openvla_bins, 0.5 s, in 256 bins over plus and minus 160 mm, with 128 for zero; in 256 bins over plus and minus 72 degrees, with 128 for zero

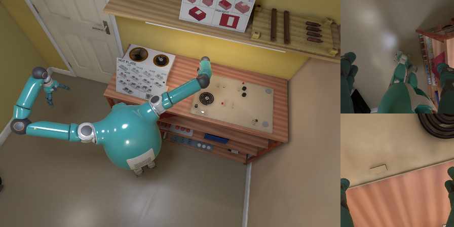R 260 -288 1705, -2 47 88, -48 77 -42, 126, tips 0 -85 139, 12 85 140, -12 85 140. L -725 -112 1292, -3 46 89, 57 -72 40, 126, tips 0 75 145, 12 -74 147, -12 -74 147. Base. Camera 2313, 3 -46 -89

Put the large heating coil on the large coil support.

128 128 128 128 128 128 255 128 128 128 128 128 128 128 128 128 128 128 128 128 128 128 255 128 128 128 128 128 128 128 128 128 167 162 103
